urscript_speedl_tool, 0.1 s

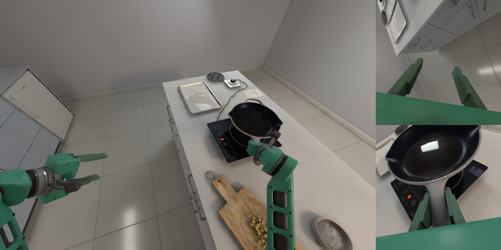R 328 532 330, 20 64 74, 96 0 -26, 28. L -310 431 170, 29 79 55, -36 62 -70, 70. Base. Head 6 50. Camera 1616, 0 77 64, 100 0 0

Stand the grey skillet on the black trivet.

speedl(in_tool([0.000, 0.000, 0.000, 0.00, 0.00, 0.00]), a=5) # right
rq_move(255) # right
speedl(in_tool([0.000, 0.000, 0.000, 0.00, 0.00, 0.00]), a=5) # left
rq_move(84) # left
set_base([0.104, -0.040, 0.06])
set_head([0.00, 0.00])
